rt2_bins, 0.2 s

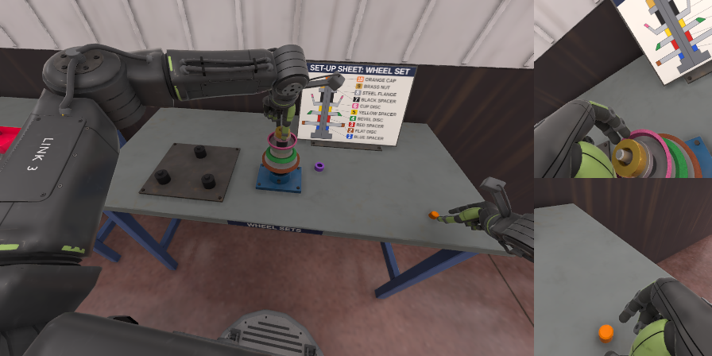R 481 -455 853, 40 30 -87, 59 -81 -1, 23, tips 15 20 124, 15 72 125, 6 44 75, -10 40 66, -21 39 59. L 586 47 1015, 0 1 -100, -97 -23 0, 48, tips 15 -15 124, 24 -78 125, 6 -79 125, -10 -40 66, -22 -40 59. Base. Camera 100 11 1343, 66 11 -74, 17 -99 0

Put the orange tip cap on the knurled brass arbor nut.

0 128 128 128 128 128 128 193 128 128 128 128 128 128 128 128 128 128 128 128 128 128 128 128 128 128 128 128 201 128 128 128 128 128 128 128 128 128 128 128 128 128 128 128 128 128 128 128
